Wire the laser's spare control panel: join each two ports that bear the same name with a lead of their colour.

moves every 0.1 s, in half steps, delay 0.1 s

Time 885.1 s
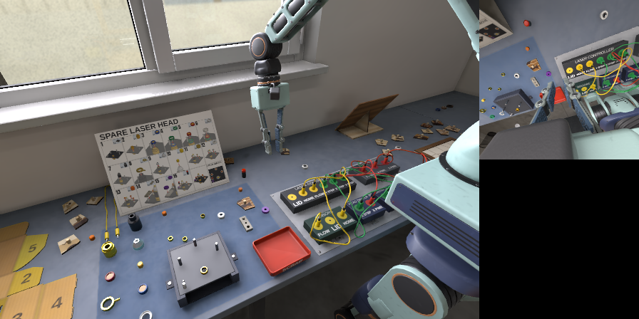C535 R521595408508598481594499534022e573473382

R390478553535494514500
R402484551534494515500
R412488547534494515500
R431494539530496513500
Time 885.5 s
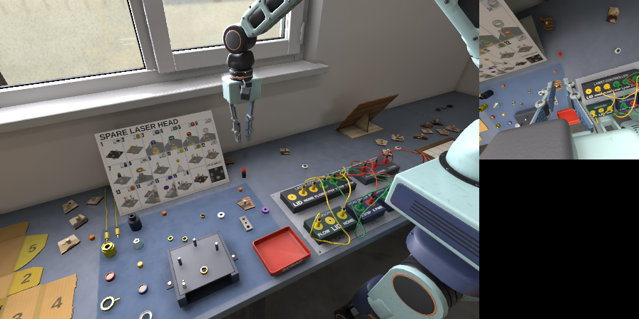C535 R499590419498600506592499538022e565476376

R448498529523496510500
R467500520514498508500
R478500516508498506500
R490502507
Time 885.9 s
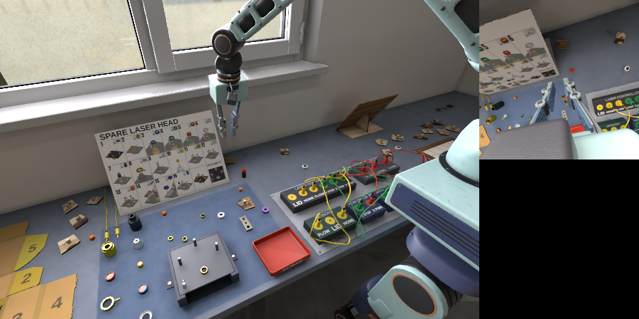C535 R489590425492598519592499540022e560479372

R496502502
hold
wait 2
B499502500
B498506500
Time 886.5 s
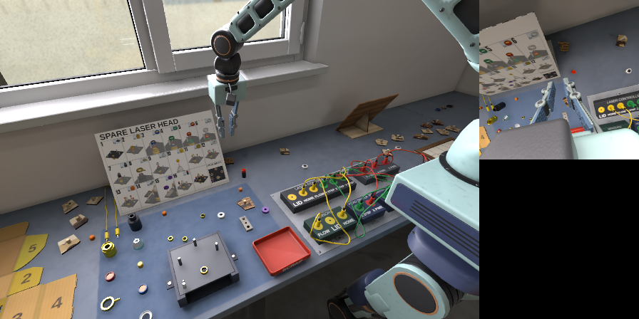C535 R487590426491598520591500541022e559479372

B496510500
B495513500
B494516500
B493519500
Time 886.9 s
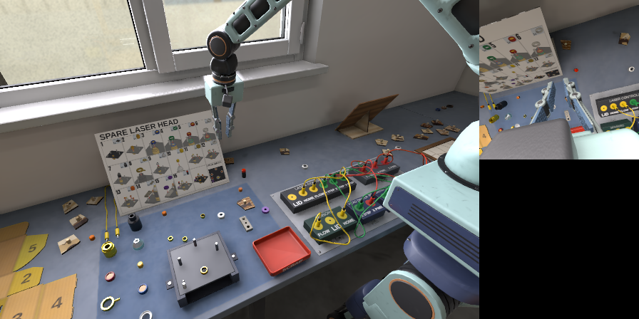C535 R485590423491598520591500541022e557479369

B492522500
B491525499
B490527499
B489529500
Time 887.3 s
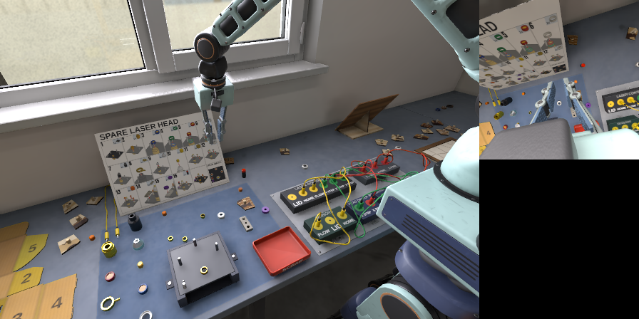C535 R478590416491598520591500541022e550479362

B488531500
B487534500
B486535500
B486537500
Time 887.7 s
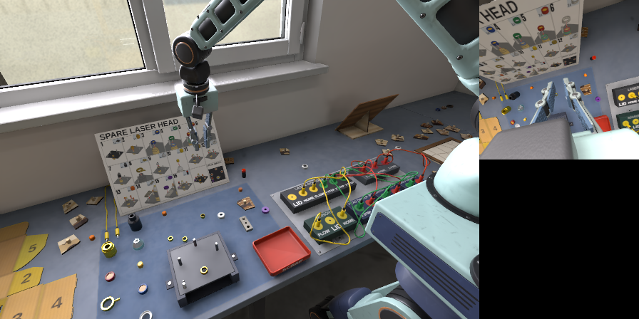C535 R467590406491598520591500541022e539479352

B486538499
B486539499
B485538500
B485539500
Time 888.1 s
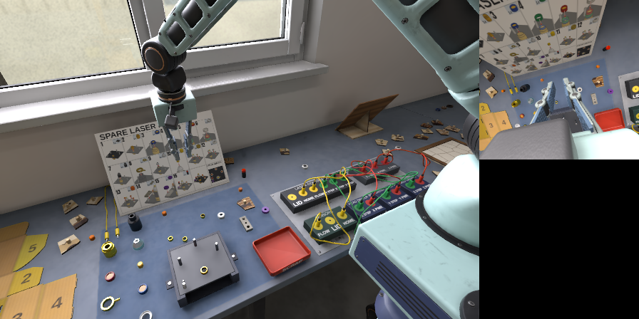C535 R455590394491598520591500540022e527479340

B486538500
B486539499
B486538499
B486537500
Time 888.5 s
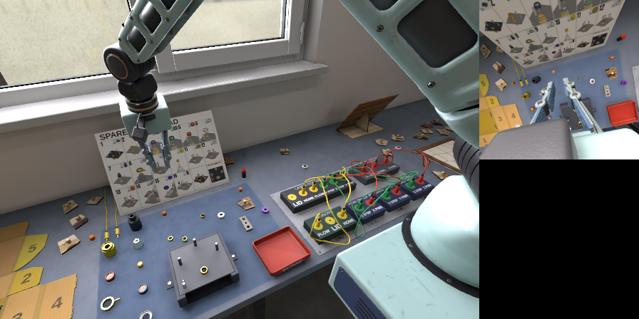C535 R444590382491598520591500540022e514479327

B487534500
B487534500
B488532500
B489529500
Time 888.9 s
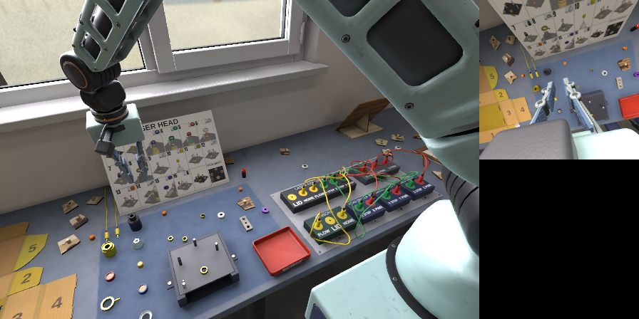C535 R431590369491598520592500540022e502479315

B490527499
B491524499
B492521500
B492519500
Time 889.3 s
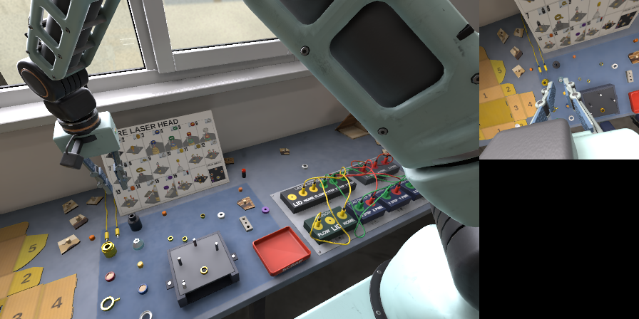C535 R422590360491598520592500540022e493479306

B494516500
B495513500
B497509500
B498506500
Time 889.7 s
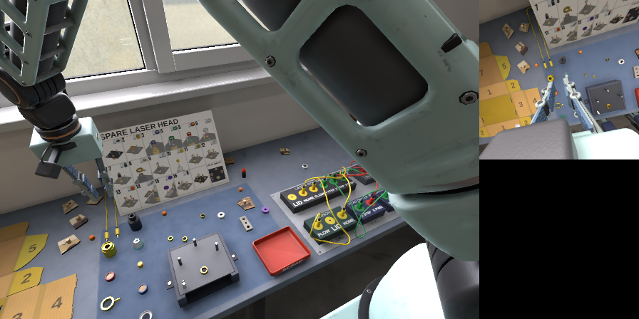C535 R416590355491598520592500540022e488479301

hold
hold
hold
R494504505500500500519
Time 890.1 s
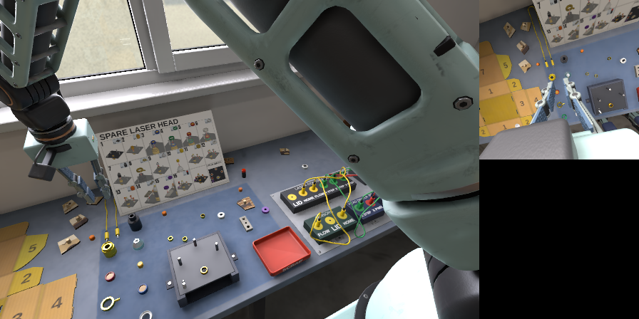C535 R415590354491598520592500540022e487479300

R483512510
R470524520502498501500
R460538530503498502500
R455562537503498502500
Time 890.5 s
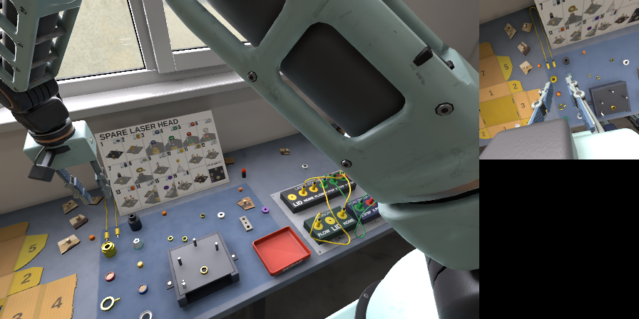C535 R412592356491597521591500541039e484483302

R453584540506498502500
R454594543506498502500
R456594542505496504500
R464592538
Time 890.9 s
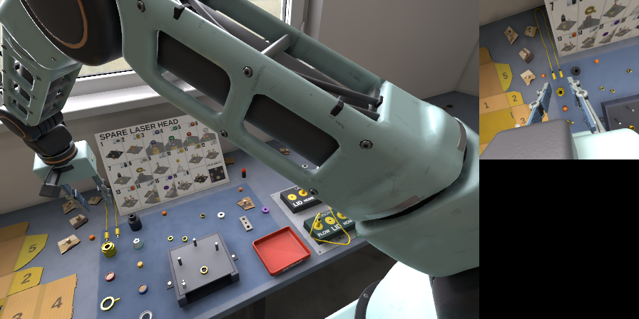C535 R401609365490597523591499542041e474501308

R473588530504498505500
R482574524505498504500
R489558519
R493540512503498502500
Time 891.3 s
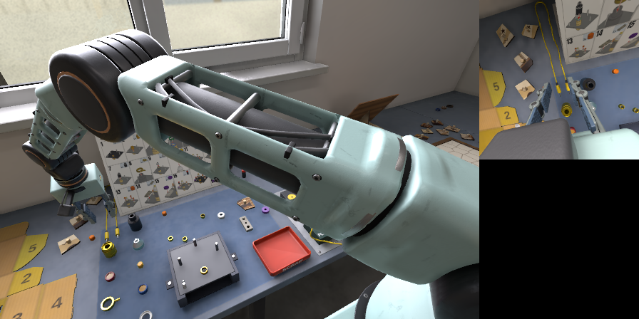C535 R395627372489596525590499543041e469520312

R497526508
R498514503
hold
R500502500
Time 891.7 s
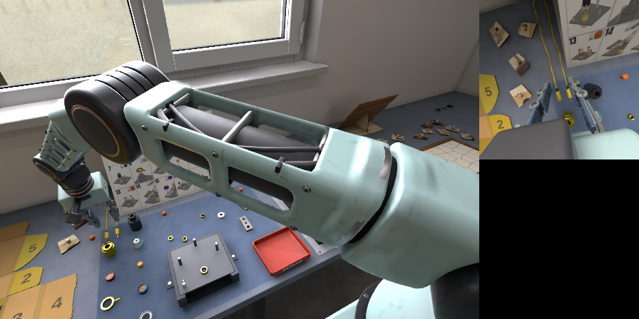C535 R394634374488596526590500544041e468526314

hold
hold
hold
R499502502
R499506504
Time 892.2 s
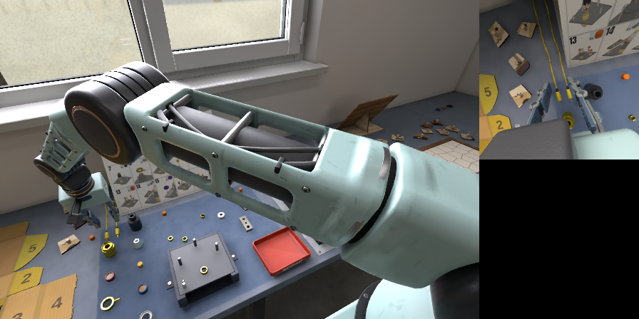C535 R394634374487596527590500544041e468526314

R499510504
R499510504
R499510504
R501510506
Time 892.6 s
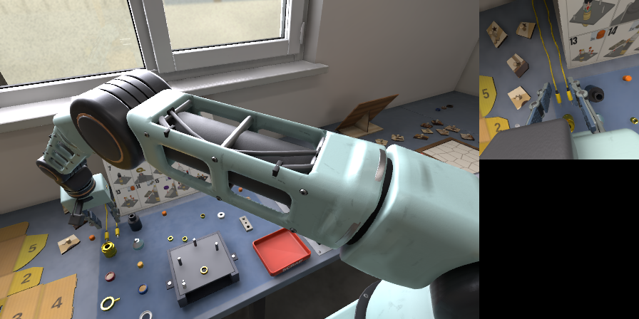C535 R394636375487596526590500544041e468528314

R499510504
R499510504
R500512503
R502512501
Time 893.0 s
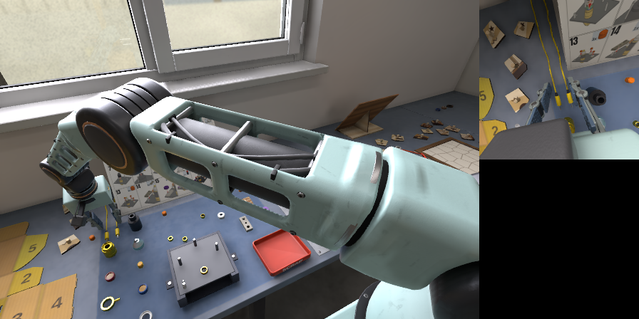C535 R394638376487596526590500544041e468531315

R500510500
R498506499
R500506500
hold
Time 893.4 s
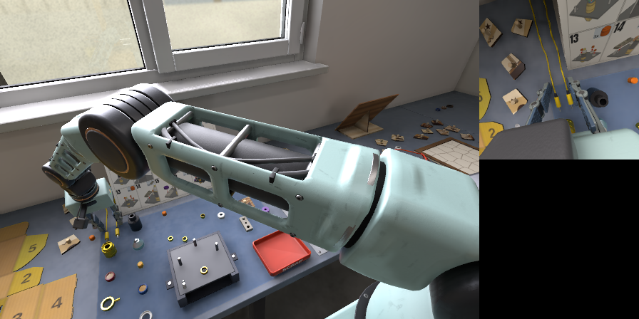C535 R394640376487596526590500544041e468532315

hold
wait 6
R498500499500500500466
hold
hold
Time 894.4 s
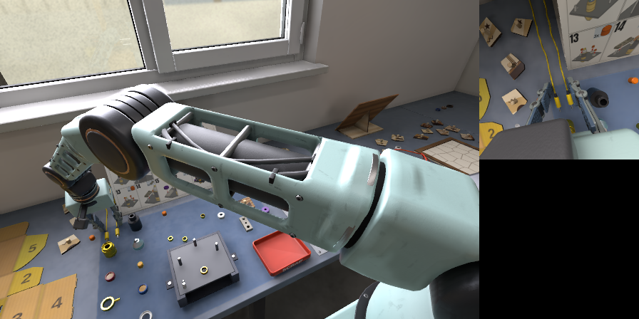C535 R394641376487596527590500544036e468533315

hold
hold
hold
hold
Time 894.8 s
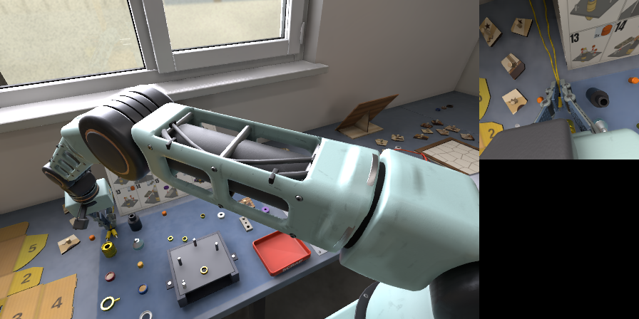C535 R394641376487596527590500544006e468533315

hold
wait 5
R500490500
R501474498
R501450498
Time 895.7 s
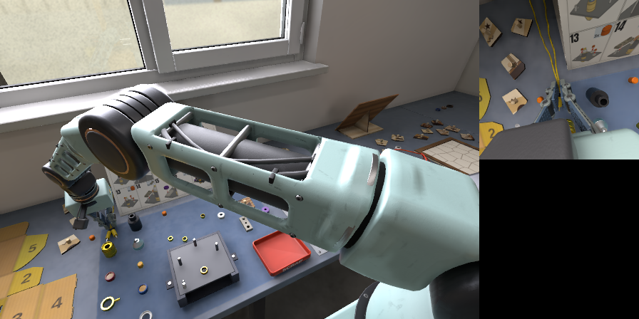C535 R394640376487596527590500544006e468532315

R502428497
R504406495
R504386491
R507374490
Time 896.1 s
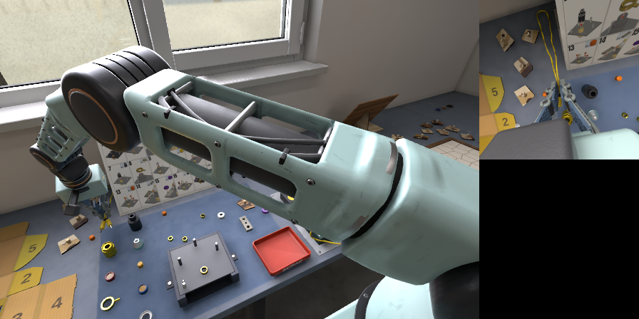C535 R395625375487595527590500544006e470519313

R508374489
R511374486
R516374482498500499500
R526378472
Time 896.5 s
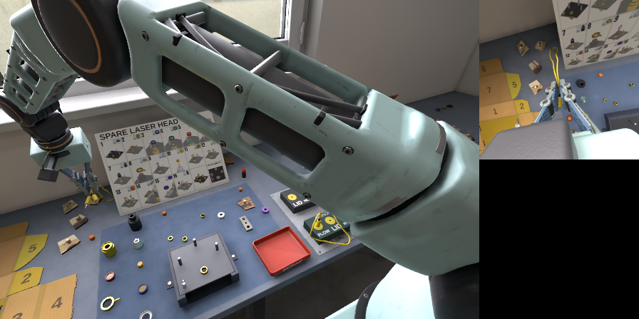C535 R396598372487595527590500544006e475501310

R537388460
R555418439
R573450422
R583466412498502499500
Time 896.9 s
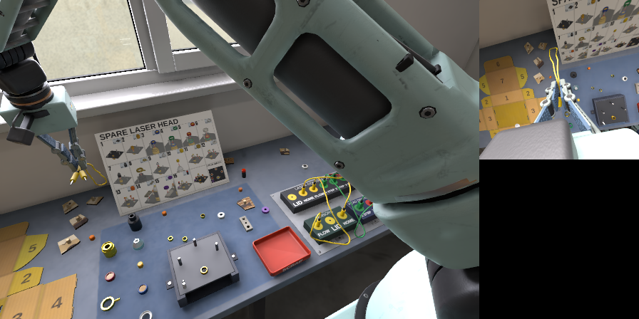C535 R403576365486595527590500544006e486481302

R584468413
R589472434
R589476457
R581484478498500499500
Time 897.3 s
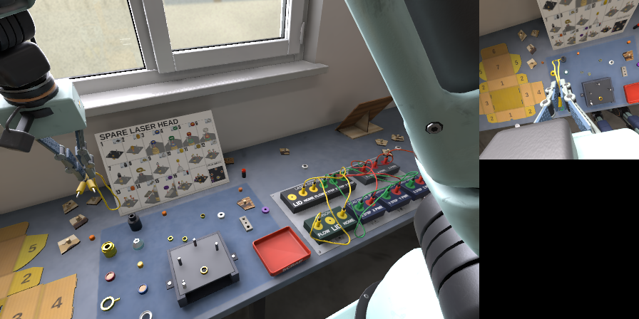C535 R423567345486595527590501544006e503464289

R567494490
R547500497
R529500501
R516500502
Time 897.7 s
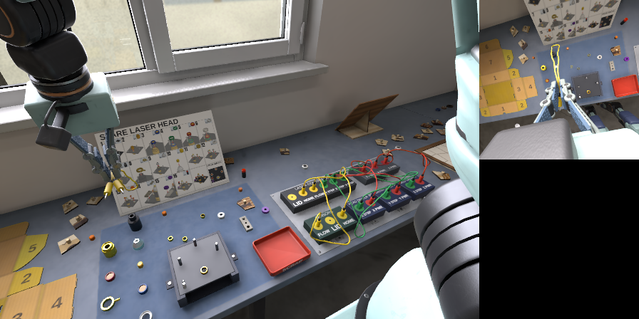C535 R438565342486595526590501544006e515457286

hold
hold
R500500500
hold
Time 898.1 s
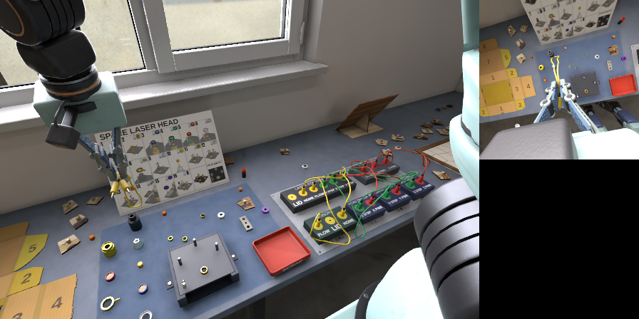C535 R440565342487596526590501544006e516456285

hold
hold
hold
hold
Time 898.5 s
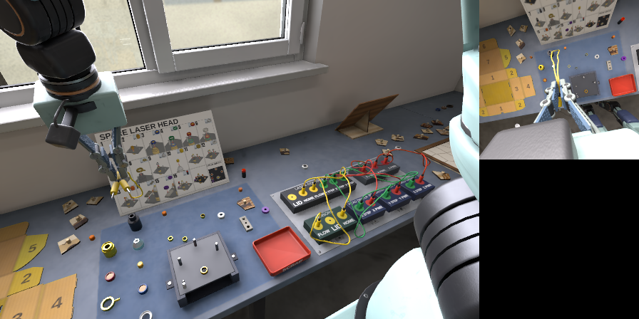C535 R440565342487596526590500544006e516456285

hold
hold
hold
hold
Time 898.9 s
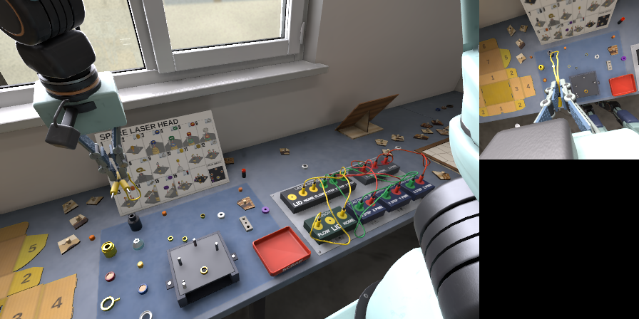C535 R440565342487596526590500544006e516456285

hold
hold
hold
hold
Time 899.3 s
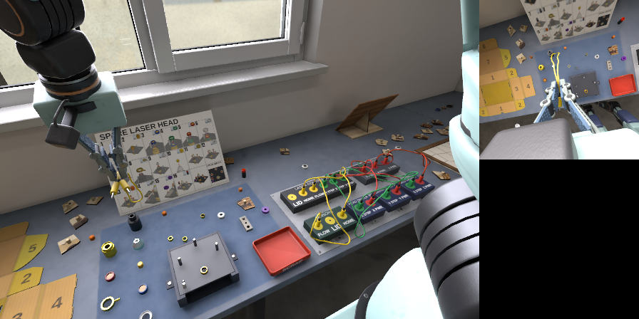C535 R440565342487596526590500544006e516456285

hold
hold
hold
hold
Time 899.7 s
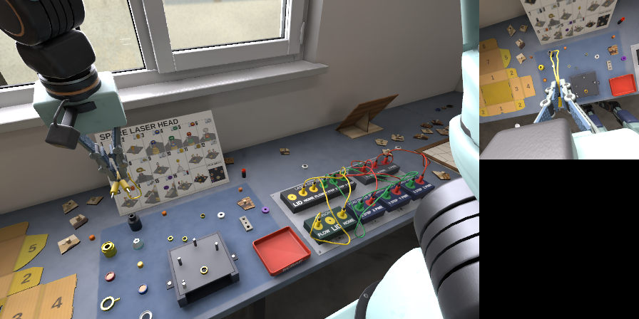C535 R440565342487596526590500544006e516456285

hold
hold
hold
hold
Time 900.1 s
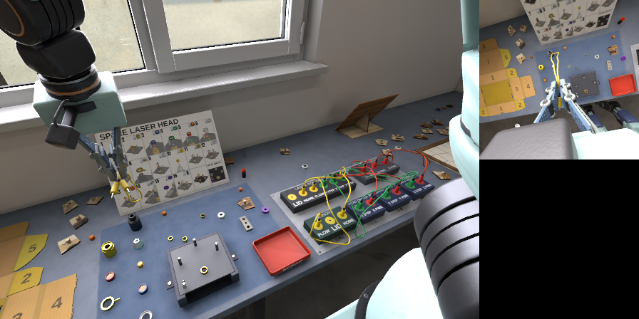C535 R440565342487596526590500544006e516456285

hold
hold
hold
B501498500
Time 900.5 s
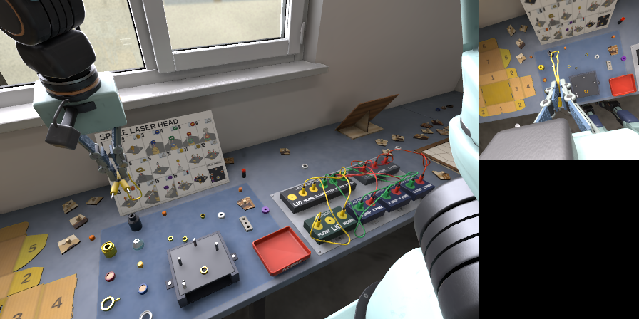C535 R440565342487596526590500544006e516456285

B502495500
B504491500
B506486500
B508482500
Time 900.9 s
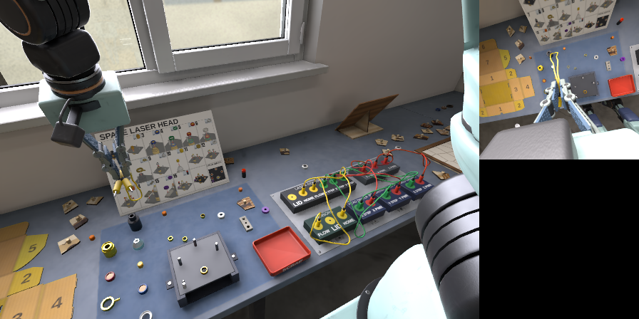C535 R441565343487596526590500544006e517456287

B509479500
B511475500
B512472500
B513469500
